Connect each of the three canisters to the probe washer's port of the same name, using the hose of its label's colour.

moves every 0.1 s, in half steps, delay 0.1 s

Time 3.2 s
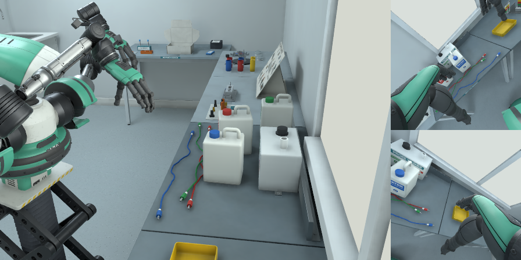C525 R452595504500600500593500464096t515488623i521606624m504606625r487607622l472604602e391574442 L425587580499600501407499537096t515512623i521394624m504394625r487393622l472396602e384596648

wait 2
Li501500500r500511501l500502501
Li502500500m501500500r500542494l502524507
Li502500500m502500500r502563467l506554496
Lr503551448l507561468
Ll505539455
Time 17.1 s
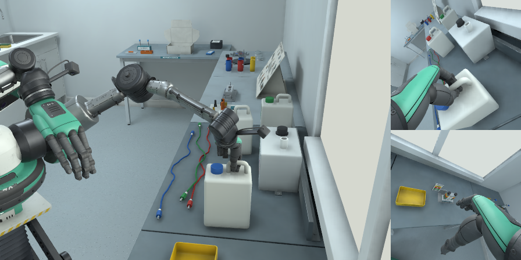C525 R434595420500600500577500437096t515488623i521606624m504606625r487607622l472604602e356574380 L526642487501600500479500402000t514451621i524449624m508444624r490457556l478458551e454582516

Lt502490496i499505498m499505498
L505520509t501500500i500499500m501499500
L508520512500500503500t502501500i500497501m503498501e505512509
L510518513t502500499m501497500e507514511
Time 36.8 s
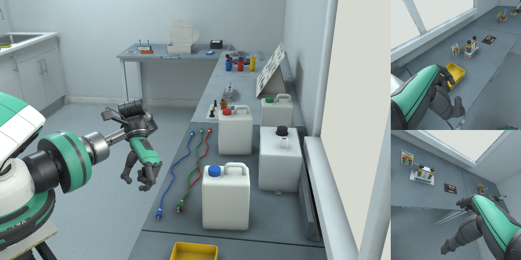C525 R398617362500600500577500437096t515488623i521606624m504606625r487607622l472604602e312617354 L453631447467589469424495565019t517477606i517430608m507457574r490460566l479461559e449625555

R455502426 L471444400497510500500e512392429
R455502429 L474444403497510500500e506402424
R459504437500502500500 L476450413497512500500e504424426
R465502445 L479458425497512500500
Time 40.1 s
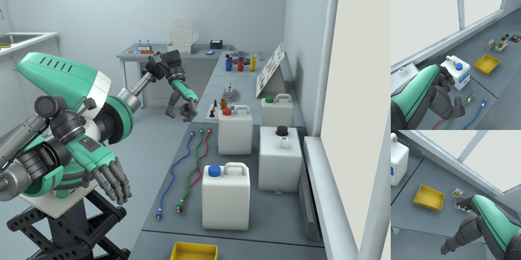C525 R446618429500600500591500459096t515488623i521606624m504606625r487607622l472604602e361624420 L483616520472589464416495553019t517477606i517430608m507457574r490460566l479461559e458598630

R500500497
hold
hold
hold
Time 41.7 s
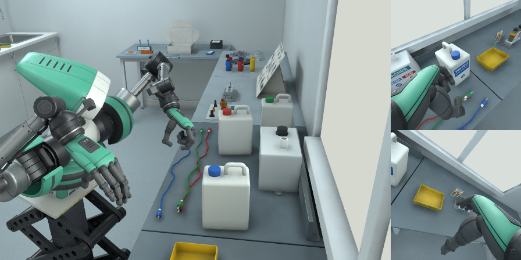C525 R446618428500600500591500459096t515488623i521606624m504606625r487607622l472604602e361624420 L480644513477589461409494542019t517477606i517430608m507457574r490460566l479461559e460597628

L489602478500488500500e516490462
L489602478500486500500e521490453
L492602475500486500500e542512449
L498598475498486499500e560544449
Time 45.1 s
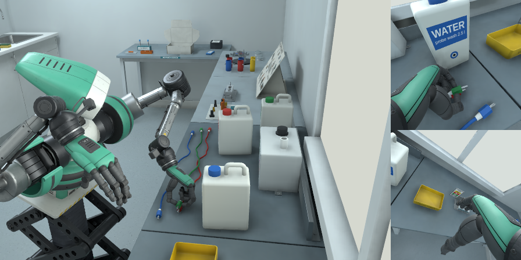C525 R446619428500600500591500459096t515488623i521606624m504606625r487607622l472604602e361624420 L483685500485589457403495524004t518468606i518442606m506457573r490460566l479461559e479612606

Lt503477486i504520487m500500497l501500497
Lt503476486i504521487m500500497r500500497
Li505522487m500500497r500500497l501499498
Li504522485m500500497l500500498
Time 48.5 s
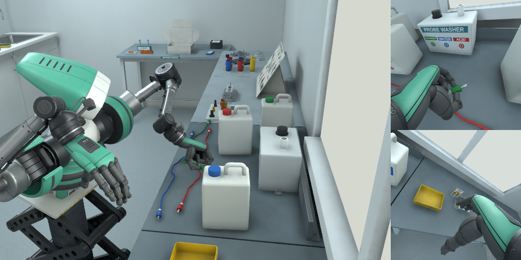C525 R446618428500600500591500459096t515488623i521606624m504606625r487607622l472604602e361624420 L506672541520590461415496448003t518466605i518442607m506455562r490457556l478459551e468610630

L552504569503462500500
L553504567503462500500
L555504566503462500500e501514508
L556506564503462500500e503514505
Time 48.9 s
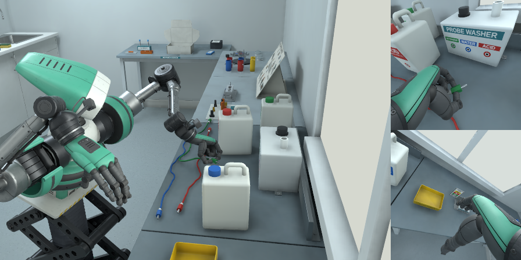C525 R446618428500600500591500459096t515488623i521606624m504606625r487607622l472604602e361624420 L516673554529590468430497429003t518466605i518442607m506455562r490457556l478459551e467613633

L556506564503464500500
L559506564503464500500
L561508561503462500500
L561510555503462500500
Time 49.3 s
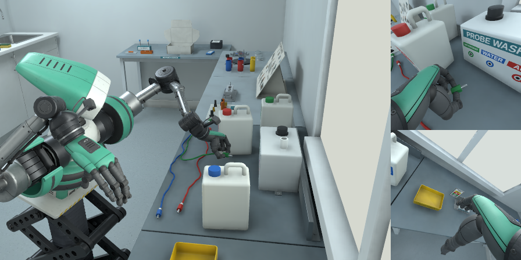C525 R446618428500600500591500459096t515488623i521606624m504606625r487607622l472604602e361624420 L528675568535591478451498413003t518466605i518442607m506455562r490457556l478459551e468615633

L557512544503462500500
L551512532503464500500
L542510519501470498500
L530510507500476500500
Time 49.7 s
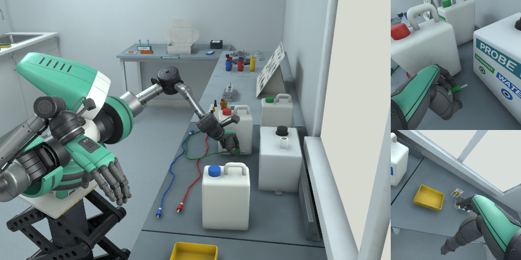C525 R446619428500600500591500459096t515488623i521606624m504606625r487607622l472604602e361624420 L541677577540591490477499403003t518466605i518442607m506455562r490457556l478459551e472614626

L516506503500486500500
hold
hold
hold
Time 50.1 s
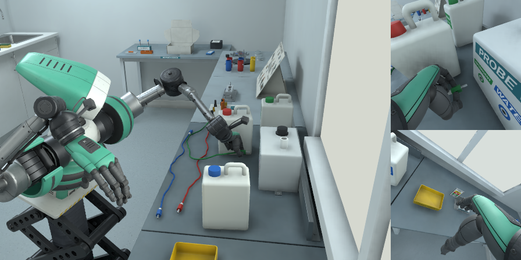C525 R446618428500600500591500459096t515488623i521606624m504606625r487607622l472604602e361624420 L543678577540591493483500401003t518466605i518442607m506455562r490457556l478459551e474614623

hold
L511498499502500504500
L521496499502498510500
L527496499501498511500
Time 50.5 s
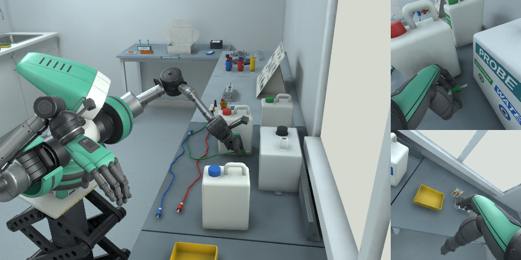C525 R446618429500600500591500459096t515488623i521606624m504606625r487607622l472604602e361624420 L545678577537593494484500401003t518466605i518442607m506455562r490457556l478459551e475614621

L527496499502498510500
L527496499502500510500
L525496498501500508500
L521498497
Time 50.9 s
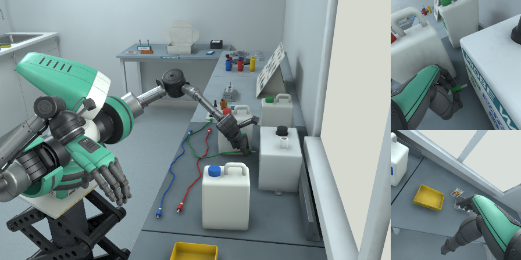C525 R446618428500600500591500459096t515488623i521606624m504606625r487607622l472604602e361624420 L551678577531595495485500401003t518466605i518442607m506455562r490457556l478459551e477614616

L515498497
L511498499500500500500
L511500499
L510500498
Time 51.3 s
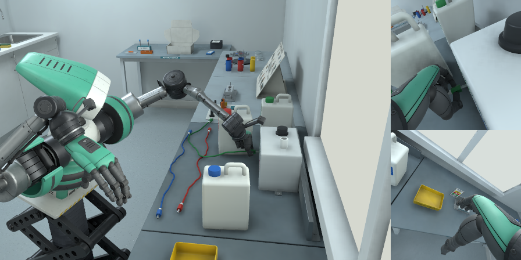C525 R446618429500600500591500459096t515488623i521606624m504606625r487607622l472604602e361624420 L553678576530595495485499401003t517465605i518441607m506455562r490457556l478459551e478614613

L508498499
L507498498
hold
hold
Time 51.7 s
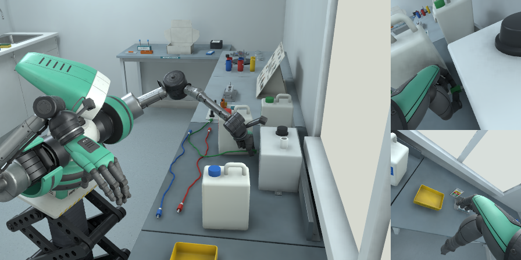C525 R446618429500600500591500459096t515488623i521606624m504606625r487607622l472604602e361624420 L554678576530595495485500401002t516465605i518441607m506455562r490457556l478459551e478615613

hold
L511498496500494500500
L518498494500488500500
L520500491500482500500
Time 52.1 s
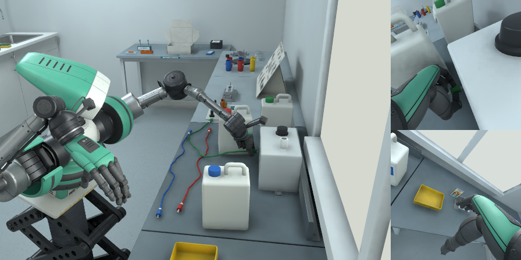C525 R446618429500600500591500459096t515488623i521606624m504606625r487607622l472604602e361624420 L555677576530595496488499401002t516465605i518441608m506455562r490457556l478459551e479615610

L520500491500482500500
L522498489500482500500
L525498489500486500500
L523500491500488500500
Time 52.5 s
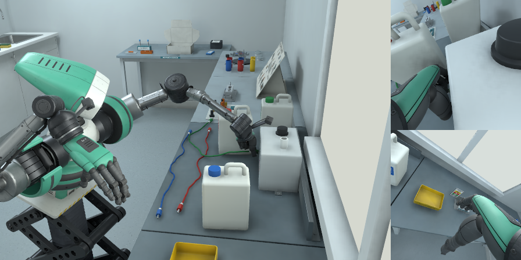C525 R445618429500600500591500459096t515488623i521606624m504606625r487607622l472604602e361624420 L557677575530595500501500400002t514464605i518441608m506455562r490457556l478459551e481617603

L519500493500492497500
L519500493
L519500493500498500500
hold
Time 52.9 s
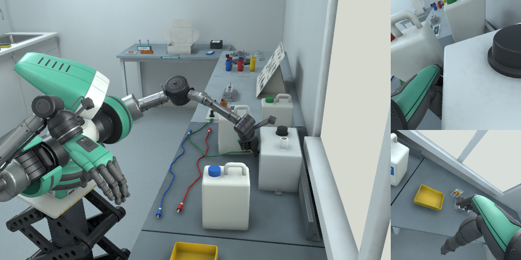C525 R445618429500600500591500459096t515488623i521606624m504606625r487607622l472604602e361624420 L558678575531595502506500400001t512463604i518441608m506455562r490457556l478459551e481617601

L516500493
L515500494500504500500
L510498498500514500500
L503498500500524500500
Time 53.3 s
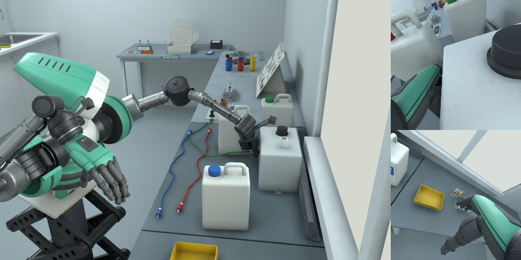C525 R445618429500600500591500459096t515488623i521606624m504606625r487607622l472604602e361624420 L558678575531595501506499400000t511463604i518441608m506455562r490457556l478459551e481617603

L497498500502528501500
L494498501502524501500
L494498501502518501500
L494498501499512502500
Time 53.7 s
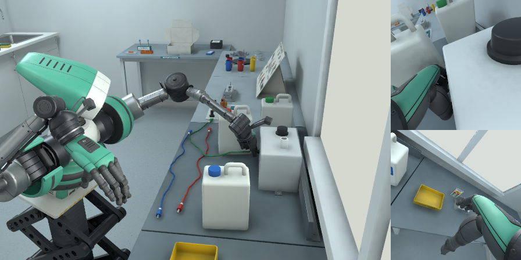C525 R446618428500600500591500459096t515488623i521606624m504606625r487607622l472604602e361624420 L557678575531595496489500401002t516464605i518441608m506455562r490457556l478459551e479615609

hold
L496498499500502500500
hold
hold
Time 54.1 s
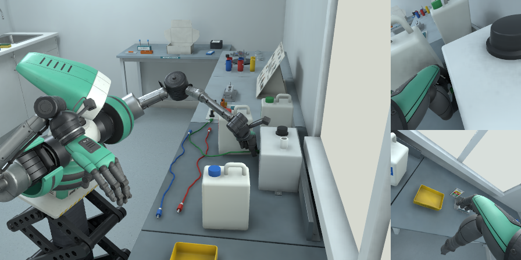C525 R446619428500600500591500459096t515488623i521606624m504606625r487607622l472604602e361624420 L557678575530595495485500401002t517464605i518441608m506455562r490457556l478459551e479615611

L497498500t501488494i503513493
L498496499t499500500i500501500
L500496500t500501500i499500500
Lt499501499i495499499
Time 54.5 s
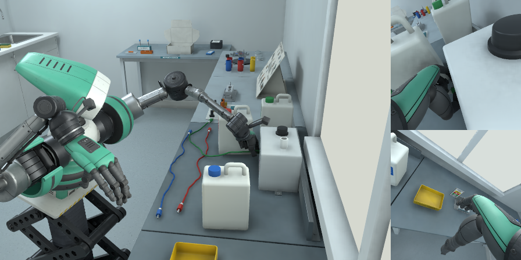C525 R446618429500600500591500459096t515488623i521606624m504606625r487607622l472604602e361624420 L556677575530595495485500401004t517466606i520439609m506455562r490457556l478459551e479615610

Lt500502499i499499499
L497496500500502500500t500503499i499499499
L487482497500510500500t500509502i499492499m500501504r500502504l500500502
L478466492498520499500t500509501i498490499m500502507r500501504l500501503e483488536
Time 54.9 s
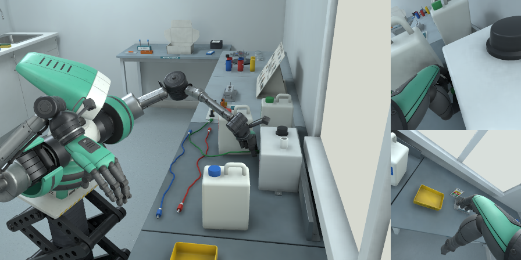C525 R446619428500600500591500459096t515488623i521606624m504606625r487607622l472604602e361624420 L555675575530595494480500402013t516472606i517434608m506456564r490458558l478459552e478614612

L465456476497530497500t500506501i498491499m500501508r500502507l501502506e479486545
L455458460498536496500i499497500m500500507
L445466441498536496500i500501500m500500505r500500503l500500503
L441478430498536499500r500500502l500500502
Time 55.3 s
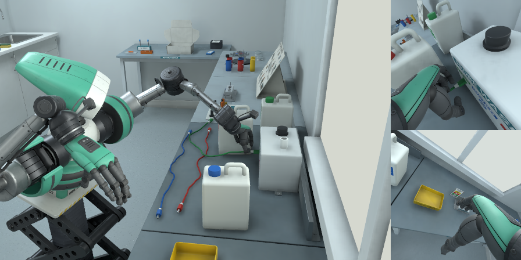C525 R446618429500600500591500459096t515488623i521606624m504606625r487607622l472604602e361624420 L547668567530594486460499408019t517476606i517428608m506456573r490459563l479461557e474611619

L442488423498538499500r500500502l500500502
L442494423497538497500i500501500m500500501
L440498422496538499500r500500502
L440500422496538499500r500501501
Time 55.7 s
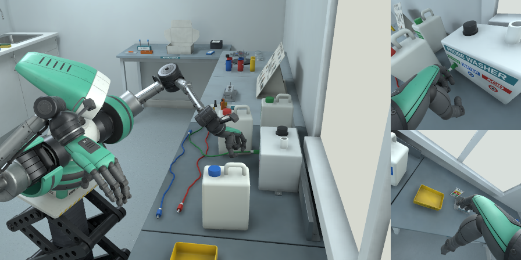C525 R446619428500600500591500459096t515488623i521606624m504606625r487607622l472604602e361624420 L535667551527594477437499422018t517476606i517430608m506457574r490459565l478461559e472608620

L440504422496538499500e502498491
L442506423496536499500e505500488
L440508425496536499500e506500487
L436506426496538499500
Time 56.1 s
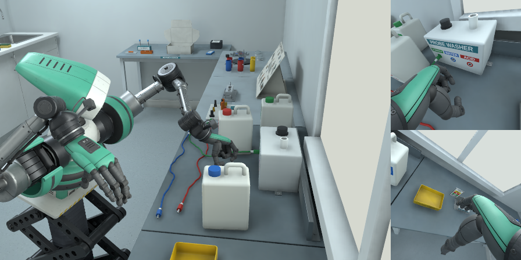C525 R446619428500600500591500459096t515488623i521606624m504606625r487607622l472604602e361624420 L522668535520593468419498442018t517476606i517430608m506457574r490460566l478461559e473607617

L432506428494538501500
L430508431496538502500
L427508437497538500500
L422510443496538499500
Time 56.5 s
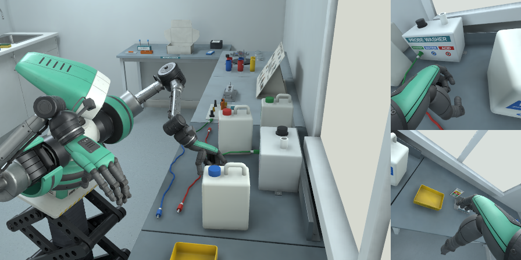C525 R446619428500600500591500459096t515488623i521606624m504606625r487607622l472604602e361624420 L507670520511592462406497466018t517476606i517430608m506457574r490460566l478461559e474606613

L417510450494538501500
L415512458496536502500e505506494
L413518464496538502500
L417526468496538502500
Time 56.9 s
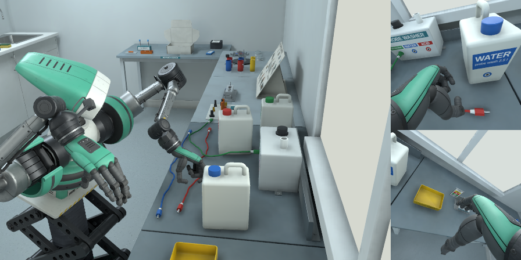C525 R446619428500600500591500459096t515488623i521606624m504606625r487607622l472604602e361624420 L489673511500591458400496492018t517476606i517430608m506457574r490460566l478461559e474606611

L437536469496538502500
L460546472496536502500
L485546480496532502500
L500536487496524502500
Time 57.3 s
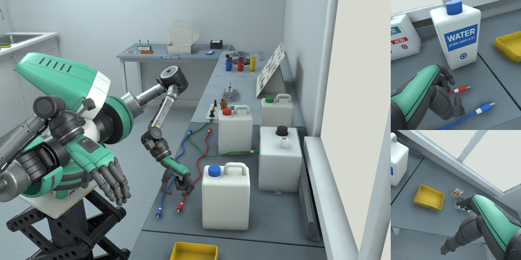C525 R446619428500600500591500459096t515488623i521606624m504606625r487607622l472604602e361624420 L479682505487589457402495520018t517476606i517430608m506457574r490460566l478461559e477610610

L505518494499514502500
L504506498
hold
hold
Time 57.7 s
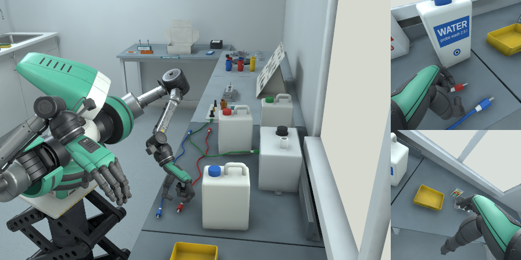C525 R446618428500600500591500459096t515488623i521606624m504606625r487607622l472604602e361624420 L480684504484589458403494524018t517476606i517430608m506457574r490460566l478461559e477611610

L508516491497496500500t500498500i500503500
L512530482497494500500t501496499i501504499m500500499
L513534485498494499500t500498500i500502500m499500500
L511524493t501496499i501504499m500500499r500500499
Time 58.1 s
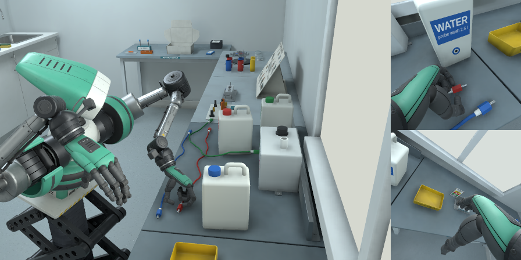C525 R446619428500600500591500459096t515488623i521606624m504606625r487607622l472604602e361624420 L482688502486589456402495521014t517473606i517433607m506457574r490460566l478461559e479614606

L506514499t501492497i501508497m500500497r500500497l501500498
Lt500501500i500499500m500500502r500500501l500500501
Li499496502r500500501
L500504500i499493503l500500501
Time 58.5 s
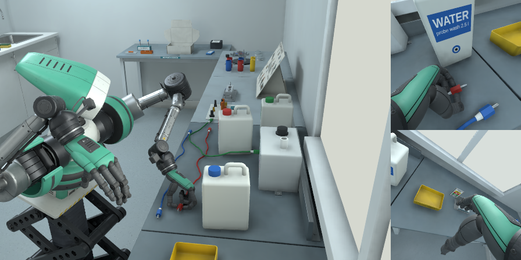C525 R446618429500600500591500459096t515488623i521606624m504606625r487607622l472604602e361624420 L483689501487589456402496520012t517473606i518435606m506457572r490460566l478461560e480614606

Lt500502501i499494503m500499504
hold
Lt500498501i499500502m500499503
L502502501t500495500i500504501m500499501
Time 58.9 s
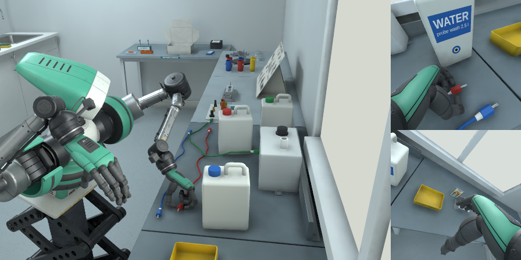C525 R446618429500600500591500459096t515488623i521606624m504606625r487607622l472604602e361624420 L483689501487589456402496520013t517473607i517434608m506457574r490460566l479461559e480614606

L500500500
L499500502t500496500i500505500
Lt501500500i500505500
Lt500503500i501505500
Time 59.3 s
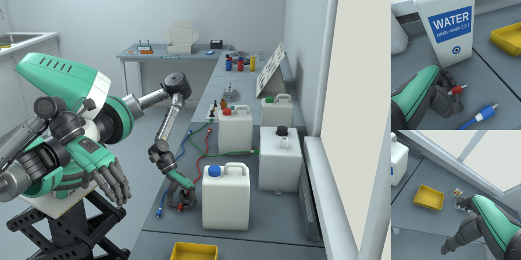C525 R446619428500600500591500459096t515488623i521606624m504606625r487607622l472604602e361624420 L483689502487589456402495520007t517469607i518438608m506456574r490460566l479461559e480614606

L500500500t500502499i500501499
L500496500t501490495i502508495m500500499r500499499l500500499
L500490500t502480490i503516489m500500497r500500497l500500497
L500478500t503475486i505521485l501500497
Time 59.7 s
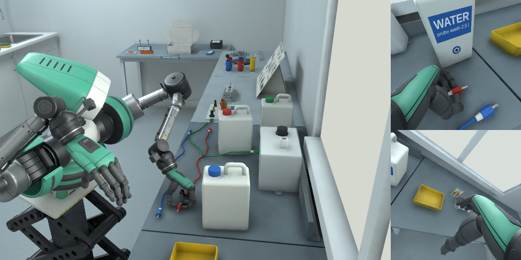C525 R446619428500600500591500459096t515488623i521606624m504606625r487607622l472604602e361624420 L483688502486589456402495520004t518468606i519442606m506456573r490460565l478460558e479614606

L500470500t502481489i503516490m500500497r500500497
L500462500t502484492i502515493m500500497r500500497l501499498
L498458499t501489495i502511496m500500497l501499498
L500464500t501490495i502510496m500500497r500500497l500500498
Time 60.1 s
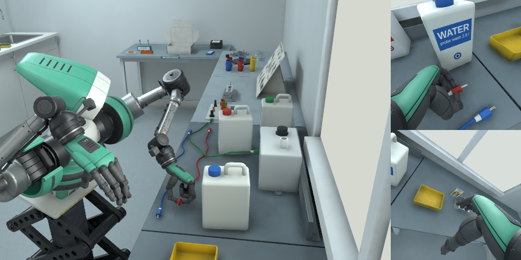C525 R446618428500600500591500459096t515488623i521606624m504606625r487607622l472604602e361624420 L483680501487589456402495520003t518467606i519442607m506456568r490460561l479460555e477610608

L499474502i502510495m500500497r500500497l500500498
L500486500
L500494500m500500497r500499497l500499498
hold
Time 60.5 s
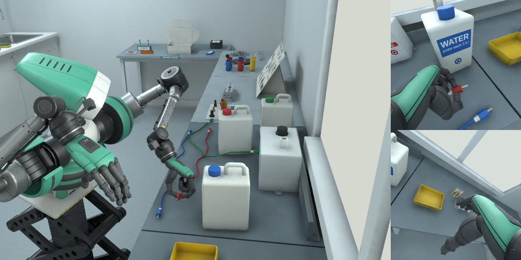C525 R446619428500600500591500459096t515488623i521606624m504606625r487607622l472604602e361624420 L483678502486589456402495520003t518467606i519442607m506456565r490460558l479459552e476609609

hold
L499488504502490504500m500499498r499499499l500499499
L500476510502480507500e496490499
L505470522502470510500t501488493i501512494r499498499e494490508
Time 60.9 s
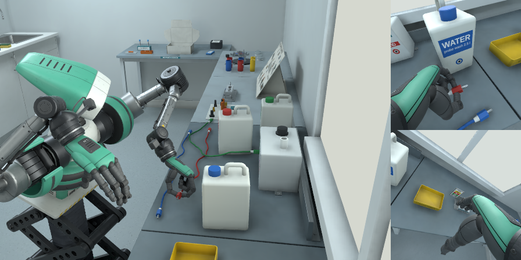C525 R446618428500600500591500459096t515488623i521606624m504606625r487607622l472604602e361624420 L483676502487589456401493514004t518467606i519442607m506455563r490459556l478458551e476608609

L511476537503466513500t501490494i501510495
L518484551501464514500
L525492554500464513500t502487492i503513493
L533500554500464513500i502512493
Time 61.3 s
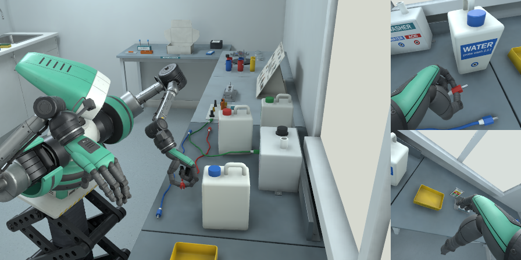C525 R446619428500600500591500459096t515488623i521606624m504606625r487607622l472604602e361624420 L486672512491588453402484489004t518467606i518442607m506455563r490457556l478458551e474607614

L540502549500464513500t501490494i502510495
L545500543500464513500
L549502538498464512500
L554502535498464512500
